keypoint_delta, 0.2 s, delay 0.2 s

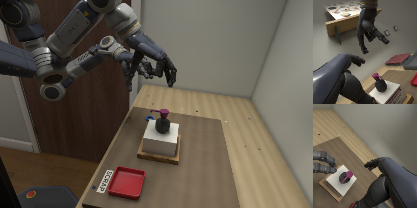R -1 223 526, 0 100 0, 100 0 7, 96, tips 15 -12 123, 24 105 124, 6 106 125, -10 40 66, -21 39 60. L -40 283 642, 38 72 -58, -56 68 47, 96, tips 15 12 123, 23 -106 124, 6 -106 125, -10 -40 66, -21 -39 60. Base. Camera 514, 4 49 87, 100 -8 0

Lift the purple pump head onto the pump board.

R500500500500500500500500500t500500500i500500500m499500500l500499500 L520508487503505518489510496t500500500i499500500m500500500r500500500l499500500 B500500500
